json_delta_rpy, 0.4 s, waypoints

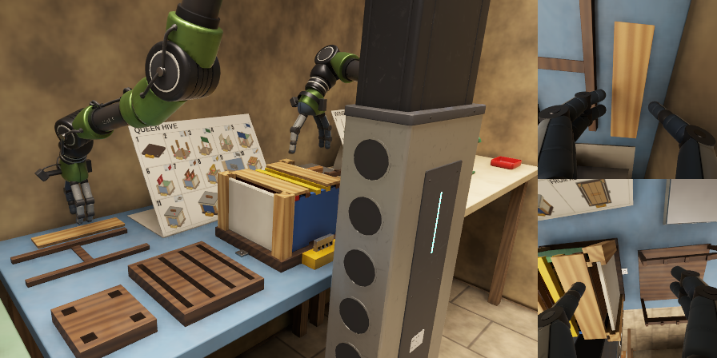R 293 -186 214, -1 1 -100, 2 -100 -1, 118, tips 0 -68 146, 12 67 147, -12 67 147. L 563 360 56, -2 0 -100, 100 3 -2, 58, tips 0 38 145, 12 -37 146, -12 -37 146. Base. Camera -465 643 455, 71 -64 -29, -66 -75 3

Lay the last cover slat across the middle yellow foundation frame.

{"right": {"position": {"x": 0.0, "y": 0.1, "z": 0.0}}, "left": {"position": {"x": -0.6, "y": 1.0, "z": -34.5}, "thumb": {"thumb_x": 0.0, "thumb_y": 0.3, "thumb_z": 0.0}, "index": {"index_x": 0.0, "index_y": -0.1, "index_z": -0.1}, "middle": {"middle_x": 0.0, "middle_y": 0.2, "middle_z": 0.0}}, "base": {"forward": -0.1, "left": 0.1, "turn_left": 0.0}}
